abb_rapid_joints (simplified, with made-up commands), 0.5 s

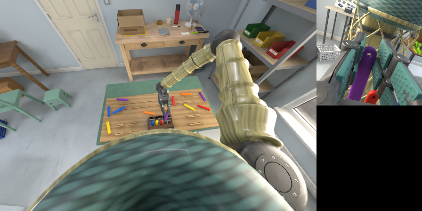R joints 98 29 35 99 -13 -100 35, 456 -169 217, -99 12 0, 12 99 4, 21. Torso joints 834. Base. Head -15 57. Camera 118 -19 850, 53 -14 -83, -26 -97 0
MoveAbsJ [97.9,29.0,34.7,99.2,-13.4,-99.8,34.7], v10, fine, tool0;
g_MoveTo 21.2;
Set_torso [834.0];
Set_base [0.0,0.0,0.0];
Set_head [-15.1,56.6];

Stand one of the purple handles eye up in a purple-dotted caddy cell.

MoveAbsJ [92.7,27.1,33.9,95.7,-15.2,-97.6,32.0], v150, fine, tool0;
g_MoveTo 0.4;
Set_torso [828.7];
